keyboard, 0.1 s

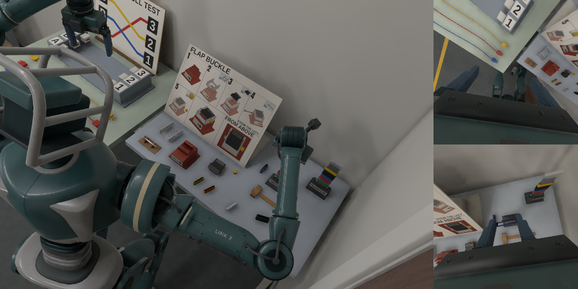R 327 800 583, 31 86 40, 80 -1 -60, 43. L -324 649 834, 0 100 0, 96 0 -28, 110. Base. Camera 1011, 8 80 60, 99 -11 0

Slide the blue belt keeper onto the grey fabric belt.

R> a1 f1 s1 x5
